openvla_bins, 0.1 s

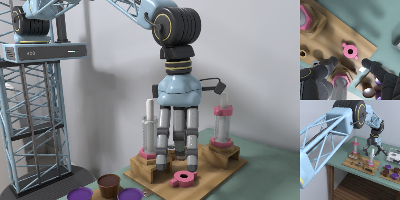R 81 109 584, 9 97 23, -23 24 -94, 57, tips 0 -41 176, 30 125 157, 0 39 178, -30 124 157. Camera 1164, -1 -97 -25

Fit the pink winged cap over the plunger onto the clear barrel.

129 138 130 130 121 131 95 128 128 128 128 128 128 128 128 128 128 128 128
